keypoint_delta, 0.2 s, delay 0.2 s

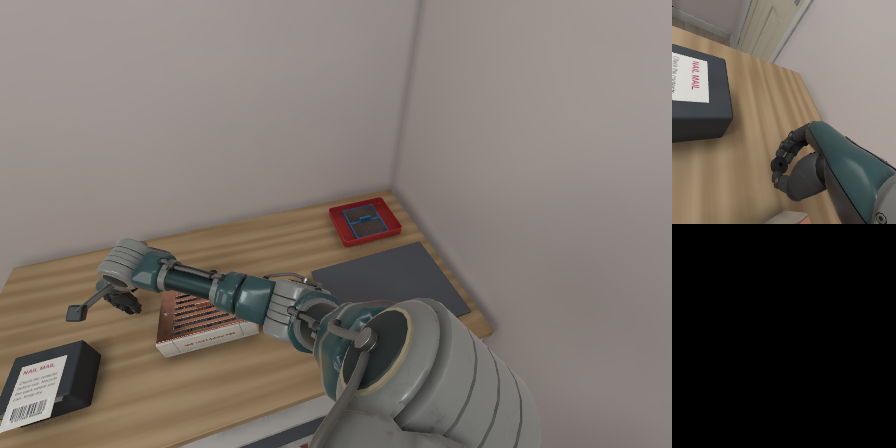R -473 636 384, 1 100 1, -91 1 41, 18, tips 15 31 124, 23 65 125, 6 63 124, -10 41 57, -21 41 52. Base. Head -64 44. Camera 693, 0 69 72, 100 0 0

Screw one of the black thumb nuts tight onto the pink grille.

R508468497489500518512500477t502515495i499491498m500494498r499501499l500500499 B500500500
